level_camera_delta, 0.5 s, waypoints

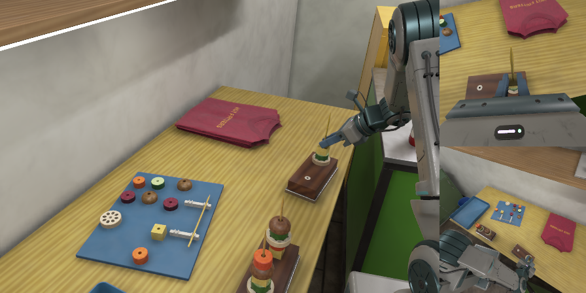R 318 542 894, -59 69 42, 58 0 82, 17. Base. Camera 657, 0 53 85, 100 0 0

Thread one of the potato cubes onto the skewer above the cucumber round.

R520480480498500499510 B500500499
